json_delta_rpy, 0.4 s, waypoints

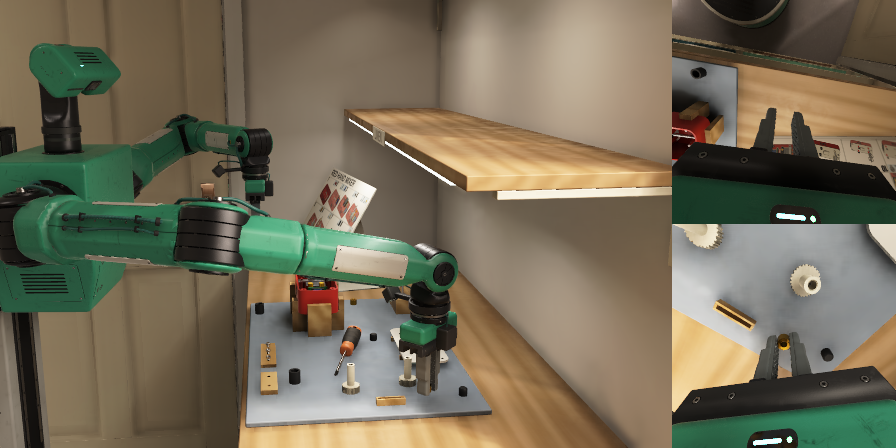R 755 -310 38, 0 1 -100, 64 77 0, 15. L 402 338 178, -1 0 -100, -9 100 0, 20. Base. Camera 594 -1499 577, 0 98 -21, 100 -1 -1

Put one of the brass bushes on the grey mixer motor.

{"right": {"position": {"x": -36.9, "y": 77.7, "z": 71.1}, "rotation": {"roll": 0.4, "pitch": -0.2, "yaw": 7.3}, "grip": 0.00}, "left": {"position": {"x": -1.0, "y": 0.4, "z": 0.6}, "rotation": {"roll": -0.1, "pitch": -0.1, "yaw": 0.0}}}
